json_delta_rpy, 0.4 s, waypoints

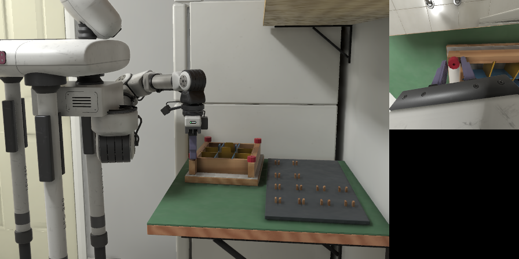R 453 98 970, 0 0 -100, -15 99 0, 32. Base. Camera 654 -1289 1303, -14 97 -18, 99 14 -1

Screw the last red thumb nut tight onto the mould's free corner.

{"arm": {"position": {"x": -0.2, "y": 0.1, "z": -0.1}, "rotation": {"roll": -0.2, "pitch": -0.1, "yaw": 54.0}}}
